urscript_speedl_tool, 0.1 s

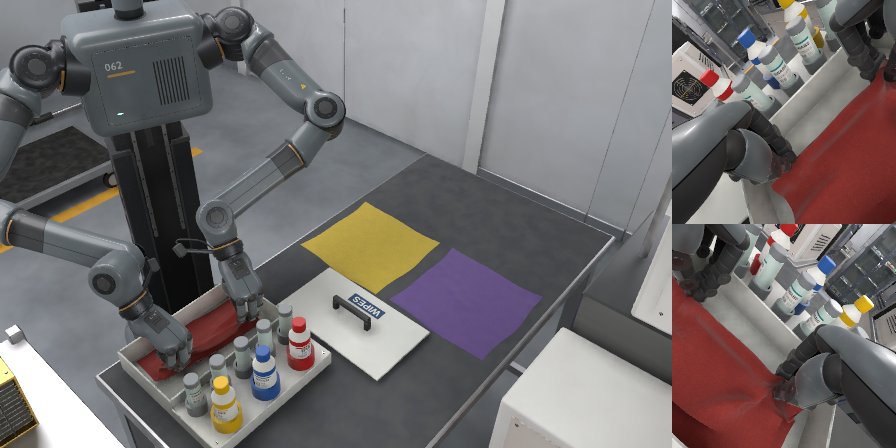R -316 997 807, 0 100 0, 85 0 -52, 0, tips 16 40 124, 24 53 125, 6 49 126, -14 43 56. L -202 993 922, 0 100 1, -59 -1 80, 0, tips 15 -46 122, 24 -51 124, 6 -50 125, -14 -43 56. Base. Camera 1039, 0 63 78, 100 0 0

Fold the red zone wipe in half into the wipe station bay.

speedl(in_tool([0.000, 0.014, 0.022, 0.00, 0.00, 0.00]), a=5) # right
rq_move(255) # right
set_thumb([0.000, 0.000, 0.000]) # right
set_index([0.000, 0.000, 0.000]) # right
set_middle([0.000, 0.000, 0.000]) # right
set_ring([0.000, 0.000, 0.000]) # right
speedl(in_tool([-0.004, -0.012, 0.034, 0.00, 0.00, 0.00]), a=5) # left
rq_move(255) # left
set_thumb([0.000, 0.000, 0.000]) # left
set_index([0.000, 0.000, 0.000]) # left
set_middle([0.000, 0.000, 0.000]) # left
set_ring([0.000, 0.000, 0.000]) # left
set_base([0.000, 0.000, 0.00])
